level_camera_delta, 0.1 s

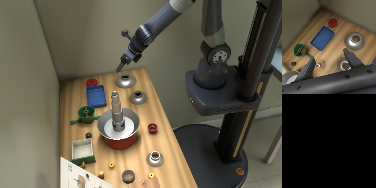R -107 697 1010, -50 83 24, 44 0 90, 77. Camera 942, -2 66 75, 100 3 0

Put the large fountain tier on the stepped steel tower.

R499530544504512507508
